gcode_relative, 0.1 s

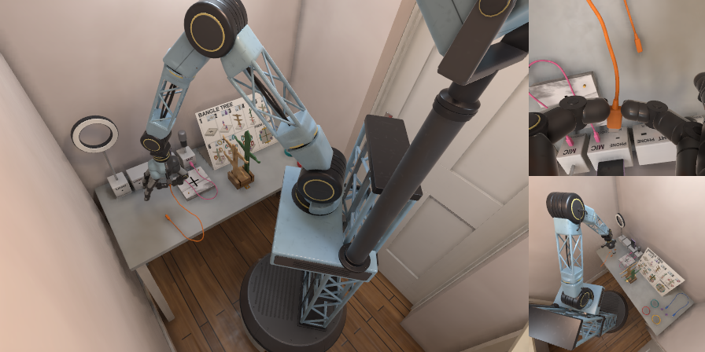R 630 -74 967, 3 -5 -100, 86 51 1, 10, tips 0 -19 157, 30 95 176, 0 14 159, -30 94 176. Camera 182 620 1902, 6 -66 -74, -98 -16 7

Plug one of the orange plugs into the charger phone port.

G91 G1 X15.7 Y-9.4 Z-16.4 A0.0 B-0.4 C2.6 S0.0
